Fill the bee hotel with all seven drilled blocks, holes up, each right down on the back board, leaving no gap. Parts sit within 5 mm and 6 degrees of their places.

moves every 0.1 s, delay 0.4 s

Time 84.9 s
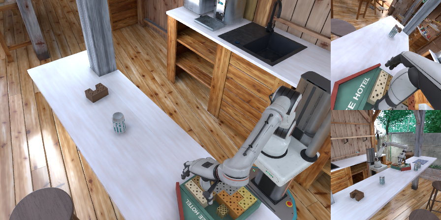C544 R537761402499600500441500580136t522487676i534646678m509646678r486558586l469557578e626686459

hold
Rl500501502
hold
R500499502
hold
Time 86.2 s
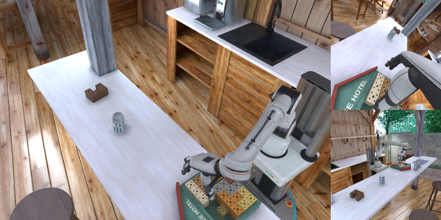C544 R537754402500600500440500580136t522486676i534647678m509646678r486557594l470555585e626686459

B517460500
B520454500
B523449500
B525444500
B526440500
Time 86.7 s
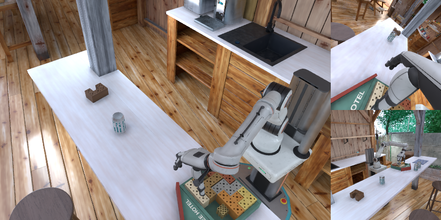C544 R526754409499600500441500580136t522486676i534646678m509646678r486557594l470555585e617686465

B527437500
B527436500
B528436500
B527438500
B526440500
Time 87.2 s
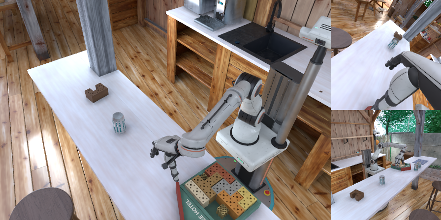C544 R499754427500600500440500580136t522486676i534646678m509646678r486557594l470555585e591686482

B524444500
B522449500
B520455499
B517462499
B514469500
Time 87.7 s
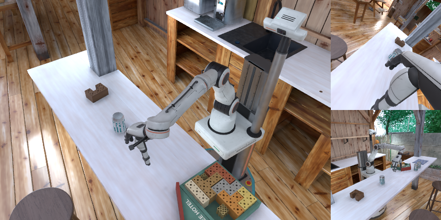C544 R468754447500600500440500580136t522486676i534646678m509646678r486557594l470555585e560686502

B510477500
B506485500
hold
hold
hold
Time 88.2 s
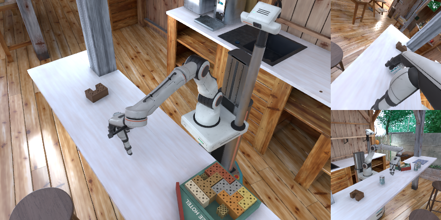C544 R448754459500600499441500580136t522486676i534647678m509646678r486557594l470555585e539686516

hold
hold
hold
hold
R499486505500495500500t500499500i500501500m500501500
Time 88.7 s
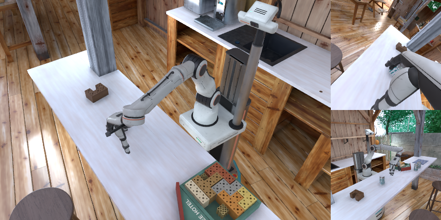C544 R446754461500600500441500580136t522486676i534646678m509646678r486557594l470555585e536686518

R496474512500490500500i500502499m500502500
R490471527500486500500t500499500
R484478541500483500500
R481487549499482500500i500504499
R480494552499482501500
R479498552500481501500
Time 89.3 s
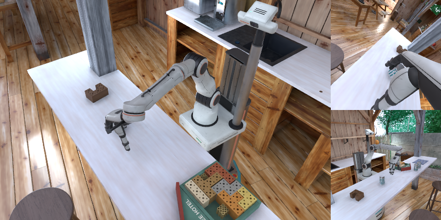C544 R445749463500600500435500576136t521485676i534647678m509647678r486557594l470555585e537684521

R479499552500481501500
R480499552500482501500
R480499553500482501500
R479499553500482502500
R479499552500482502500
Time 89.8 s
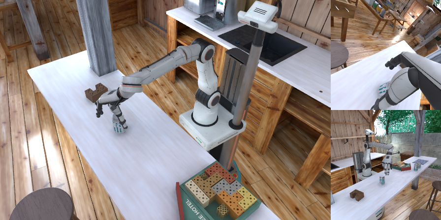C544 R435743487501600500413501549136t522485675i533646678m509648678r486557594l470555585e547676540

R479499552500482501500
R479499553500482501500
R479499552500482502500
R480499552500482502500
R480500551500483501500
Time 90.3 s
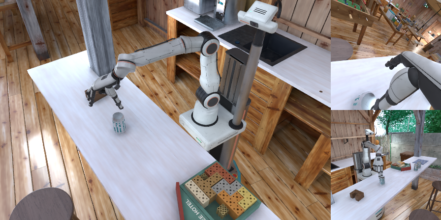C544 R423743514501600500401501516136t522485675i533647678m509648678r486557594l470555585e553674550

R479500552500483500500
R479500552500482501500
R479501552500481501500
R480506550500481501500
R480512549500482500500
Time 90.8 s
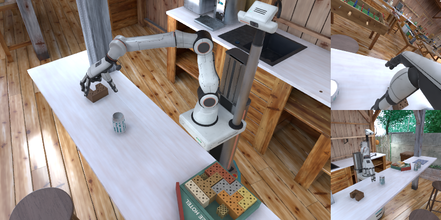C544 R411743541501600500402501482136t522485675i533647678m509648678r486557594l470555585e546675554

R482523545501482500500
R485532537501482500500
R491536524500484500500
R497533511500488500500
R500520503500493501500
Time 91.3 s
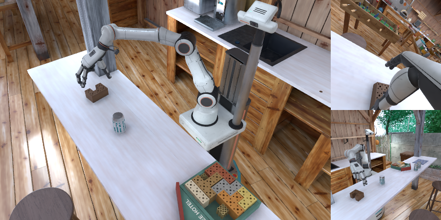C544 R399745568500600499414500449136t522485675i533647678m509648678r486557594l470555585e525683564

hold
R502499500501500500500
hold
hold
hold
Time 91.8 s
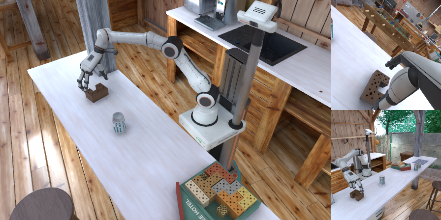C544 R394761580500600499430500429136t522485675i533647678m509648678r486557594l470555585e511693573

hold
R502498498
R502498497
hold
R502499499
hold
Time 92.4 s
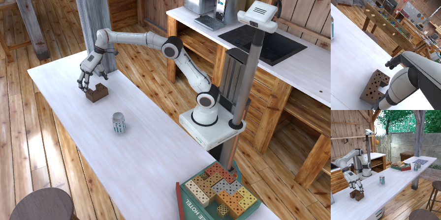C544 R394761580500600500430500429136t522485675i533647678m509648678r486557594l470555585e511693573

hold
R502509500t500503501i500498500m500496500
R502519500t500505502m500498501l500500499
R502524500t500503501m500498500l501500500
R502521500t500504501m500498500
R502516500t500508502i501503499m500495500r500501496l500501497
R502510500t500501500i501507498m500499500r500501500l499500500
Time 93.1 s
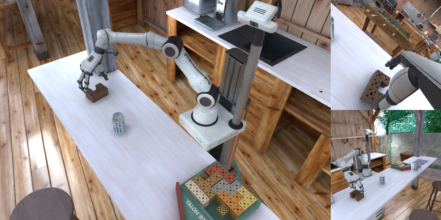C544 R395763579500600500430500429136t521486676i533645678m509648678r486557594l470555585e512693572

R501504500500500501500t500497499m500501500r500500501l500500501
Ri501508497
Ri500504498
R502499499i500503499
Rt500503500i500503499m500497500
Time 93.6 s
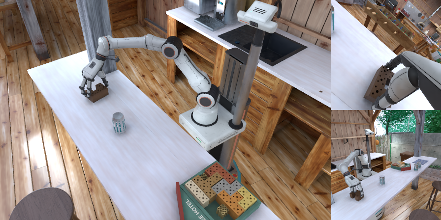C544 R395773579500600500430500429126t522494678i533639680m509643678r486558592l469556583e511694573

R502499500t500509500i501499498m500492500
R502500500t500513500i500494499m500488500
R502500500t500512500m500488500
Rt500501500i500492499m500497500
Rt500507501i500500501m500497500r500500499l500500499
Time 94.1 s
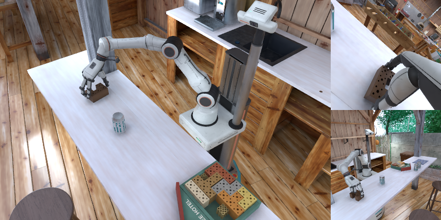C544 R395774579500600500430500429131t521490676i533641679m509644678r486557594l470556585e511694573

Rt500521501i500495501m500492500r500500496l500500497
R502496500t501535501i499490502m500486500l501500496
R502486499t501536499i499485501m500483499r500500496l501501496
R502472498500501500500t501535499i499484501m500481499r500500496l501501496
R505457494500504500500r500500496
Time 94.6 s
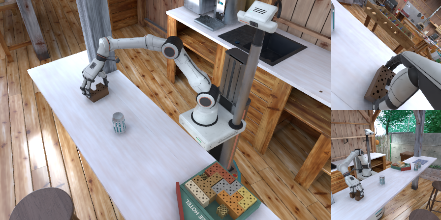C544 R395774579500600500430500429116t521497676i534634678m509635678r486557594l470556585e511693573

R510448489500505500500r500501496l501501497
R516448481500505500500r500501496l500501497
R521454475500506500500
R526464469500506500500r500501496l500501497
R529470463500505500500
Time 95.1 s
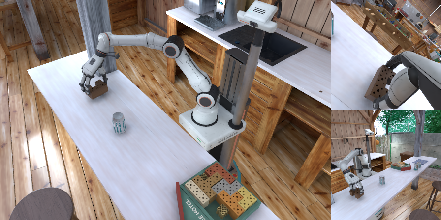C544 R396764579500600500428500430113t522502677i533635678m509636678r486557587l470557579e514691572

R532477459500505500500r499501497l500501497
R534482457500506500500
R535488457500506500500r499502498l500501499
R535491457500505500500
R535494456499505499500
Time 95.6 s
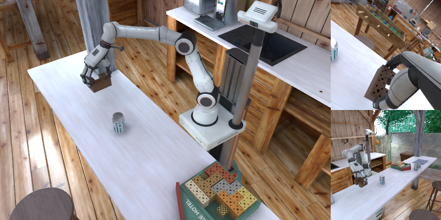C544 R407742565499600500421499438113t522502677i534635678m509636678r486558582l470558574e531680563

R534496457499505499500
R534498457500505500500
R535499456500505500500
R535499456499505499500
R534498457499506499500
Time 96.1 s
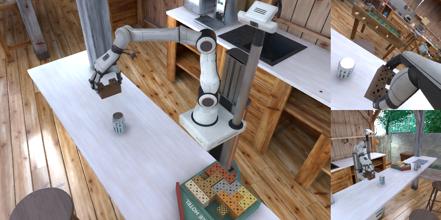C544 R425736542499600500415499448113t522502677i534636678m509636678r485560580l469560572e555674555

R533498457499506500500
R534498457499505500500
R534499456499505499500
R534499456499505499500
R534499457499505499500
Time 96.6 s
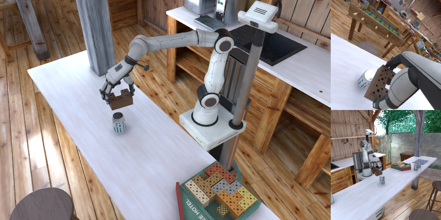C544 R444736518499600501410500457113t522502677i534636678m509636678r485560580l469560572e574674556

R534499457499506499500
R533499456499506499500
R533499457499505499500
R533500457499505499500
R534500457499505499500
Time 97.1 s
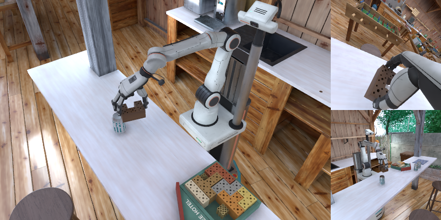C544 R463736495498600501406499467113t522502677i534636678m509636678r485560580l469560572e582675564

R534503456500505499500
R533506457500505498500
R532512458499506498500
R531517460499506498500
R529526464500505499500
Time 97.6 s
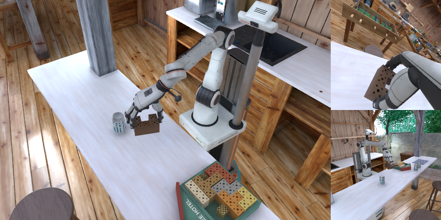C544 R481736471498600501403498478113t522502677i534636678m509636678r485560580l469560572e574675568

R524534469500505499500
R517544478499505499500
R510547487499505498500
R505542495
R501532500499501499500
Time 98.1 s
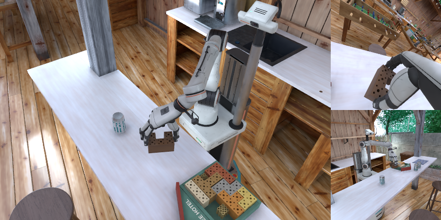C544 R499744449498600502401498489113t522502677i534636678m509636678r485560580l469560572e565673556

R499523502
R499516502
R500512502
R500509502
hold
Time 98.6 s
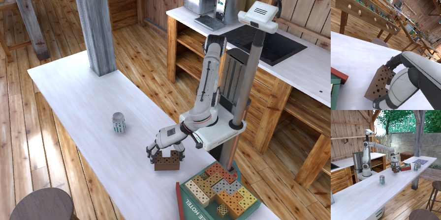C544 R505766442499600502400499495113t522502677i534636678m509636678r485560580l469560572e562674545

hold
hold
R500499501
R500500501t501526500i499488501m500485499
R500501501t500509501i500496501m500495500
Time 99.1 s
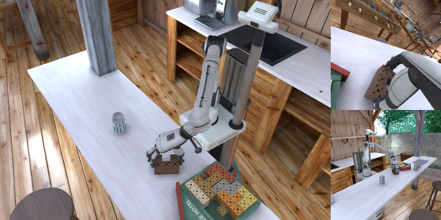C544 R504773442499600501400499495113t522502677i534636678m509636678r485560580l469560572e562674543

R500501501t500499500i500501500m500501500
Rt500499500i500502500
Rt500499500i500502500m500502500
Rt500499500i500502500m500502500
Rt500493500i500505500m500506500r500499502l500499502
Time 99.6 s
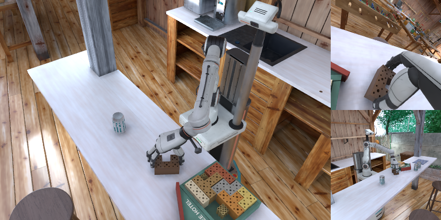C544 R504774442499600501400499496114t522501677i534636678m509636678r485560580l469560572e562674543

Rt500489500i500504501m500508500r501496504l500500504
Rt500491500i500504500m500505500r500498508l500498505
Rr500499506l501497508
Rr500500505
Rr500500503l501500504
Rr500500503l501500502
R499500503r500500503l501500502
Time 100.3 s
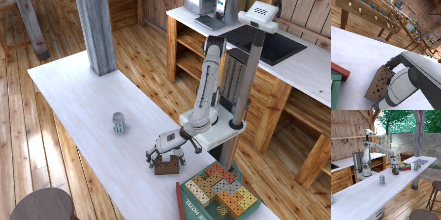C544 R504774442499600501400499495135t521488676i534643679m509645678r486557584l468559576e562674543

R498500503r500500503
R498500503r500500503l500499502
R499499502
hold
hold
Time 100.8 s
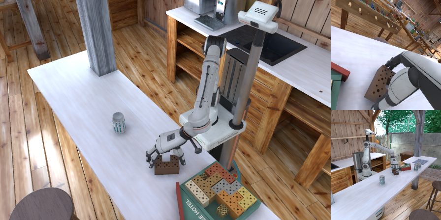C544 R504774442499600501400499495135t521488676i534644678m509645678r486557591l470556583e562674543

R501487500500499500500t500505500i500497500m500496500
R502474500500496500500t500511500i500491500m500491500
R501464500500490500500t500513500i500489500m500488500
R500464500500485500500t500512500i500490499m500488500
R498469496499482500500t500513500i500490499m500488500
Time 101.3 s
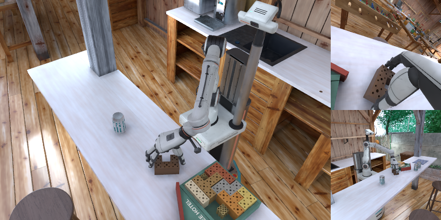C544 R504774443499600501400499495135t521488676i534644678m509645678r486557594l469555585e562674543

R497479492499482499500t500513500i500489500m500488500
R497497493499485499500t500512500i500487500m500488500
R498512497499487500500t500511500i500487500m500488500
R500513500499483500500t500509500i500488500m500488500
R500505501499478500500i500497500m500497500r500500499l501500499
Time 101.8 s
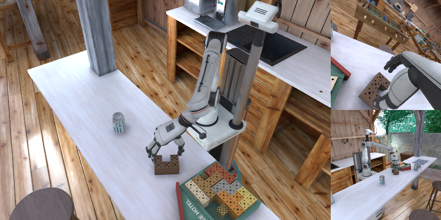C544 R504757441499600501404499472098t522508677i534627678m509627678r486557594l469555585e564673552

R500500502499475500500t500498500i500499500m500499500r500500501l501500500
R500499502499475500500t500501500i500499500m500498500r500500501
R500499502499476500500t500509499i500494500m500493499r500500499l500500498
R500499502499477500500t500501500i500499500m500499500r500500499l500500499
R500500502500478499500t500509499i500495499m500495499r500500498l500501498
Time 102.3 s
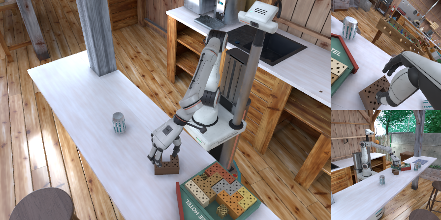C544 R504760439500600501420500441069t522522677i534612678m509612678r486557593l470555585e565673555

R499500501500478499500t500497500i500501500m500502500r500500501l500500501
R499500501499478499500m500501500
R500500501499477499500
R500500501499477499500
R500500501499478499500
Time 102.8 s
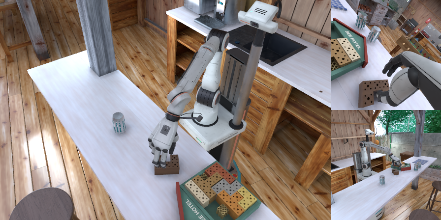C544 R504760439499600501453501412059t522527676i534607677m509608677r486557593l470556583e567673558

R500500501500480499500
R501500501500485499500
R501500501500492499500
hold
hold
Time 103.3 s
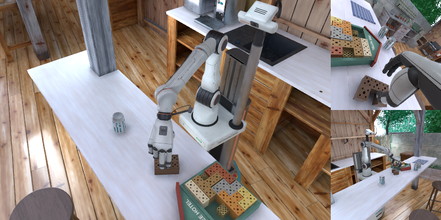C544 R503760439499600500494500400064t522524676i534609678m509610678r486557594l470555585e564673553

hold
hold
R500500502
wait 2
R501510502t500501500i500498500m500499500
R502521502t500504500i500496500m500496500
R501525501i500496500
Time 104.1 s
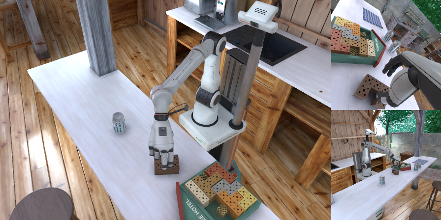C544 R504760439500600500504500400064t522524676i534609678m509610678r486557594l470555585e561673550

R501523501t500502500i500499500m500499500
R500517501500500500500t500510499i500496499m500496499r500501497l501501498
R500511502t500500501i500499500m500500501r500501500l501500500
R500505501t500506500i500496500m500496500r500500498l500500499
Rt500496501i500501501m500500501r500500502l500500501
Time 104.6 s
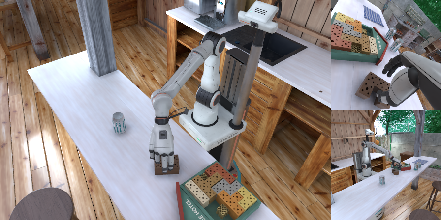C544 R504767439500600500504500400058t522527676i534606678m509607678r486557594l470555585e560673549

Rt500498500l500500501
Ri500502500m500501500
hold
hold
hold
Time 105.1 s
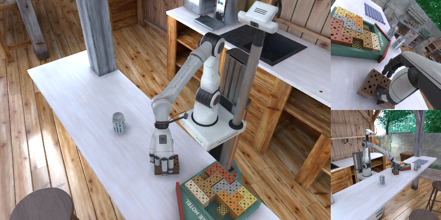C544 R504773439500600500504500400050t522532676i534602678m509604678r486557592l470556584e559674547

R500498501
hold
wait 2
R500500501t500506500i500495500m500495500
R500501501t500512500i500489500m500489500
Rt500512500i500488500m500488500
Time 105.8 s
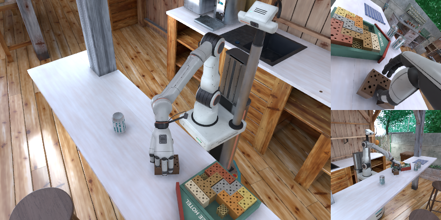C544 R504773439500600500504500400055t521528677i534604678m509604678r486557594l470556585e559674547

Rt500511500i500488500m500488500
Rt500503499i500499499m500498499r500500499
Rt501516496i499495498m499495497r500500496l500500497
R500498502t503528490i498490496m499490494l501500496
R500487501500502500500t503531490i498486496m499487494r500500496l501501496
R502473499500505500500t503531490i498483495m500484494r500500496l501501496
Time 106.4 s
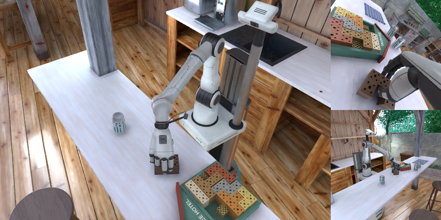C544 R504773439500600500504500400035t521537677i534594679m509594679r486557594l470556585e559674547

R507460493500509500500r500500496
R513455486499513500500r500500496l501501497
R521460476500516500500r500501496l500501497
R527469468500517500500
R531479462500516501500r499501496l500501497
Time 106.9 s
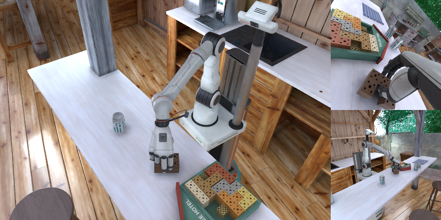C544 R504768439500600500501500400033t522540676i534594678m509594677r486557589l470556580e561673549

R532487461499515501500
R534494460499516500500r499501497l500501497
R534496459499517500500
R534498459499516500500r500502498l500501498
R534498459499516500500
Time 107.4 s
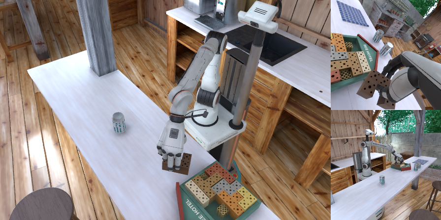C544 R516750425500600501473501404033t522540676i534594678m510594677r486558583l470558575e563673551

R534499459499516500500
R534499459499516500500
R533500460499516500500
R533501461499516500500
R527505468499513500500
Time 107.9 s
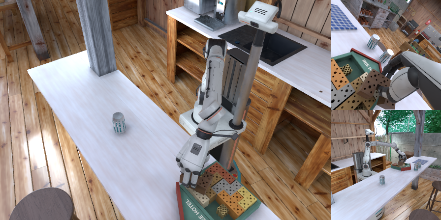C544 R534749402499600501445500416033t522540676i534594678m510594677r486560580l469559572e562675535

R520508477499510500500
R510506489500506500500
hold
hold
hold
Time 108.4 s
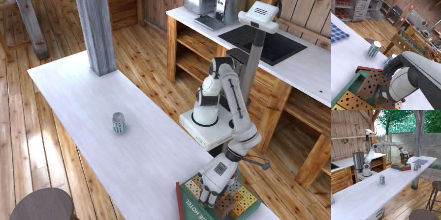C544 R552750381499600500423499436033t522540676i534594678m510594677r486560580l469559572e568685510

R499505502499499498500
R499511502498499498500
R498512502
R500509502
R501509502
